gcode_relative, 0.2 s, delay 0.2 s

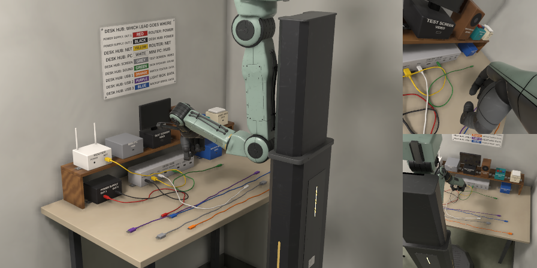R 418 -97 937, -3 -3 -100, 28 -96 2, 8, tips 22 37 129, 24 76 131, 8 52 90, -13 48 79. Base. Camera -889 1601 1760, 56 -76 -32, -80 -59 0

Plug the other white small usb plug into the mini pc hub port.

G91 G1 X-7.3 Y-12.2 Z-10.3 A0.4 B-1.7 C-8.1 S8.3
